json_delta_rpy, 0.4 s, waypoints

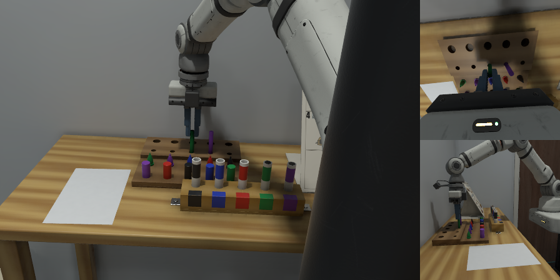R 674 210 83, 0 0 -100, -6 -100 0, 9. Base. Camera -177 219 463, 90 -6 -43, -4 -100 4

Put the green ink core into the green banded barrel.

{"arm": {"position": {"x": 0.4, "y": 0.1, "z": 14.3}, "rotation": {"roll": 0.0, "pitch": -0.1, "yaw": 0.0}, "grip": 0.00}}
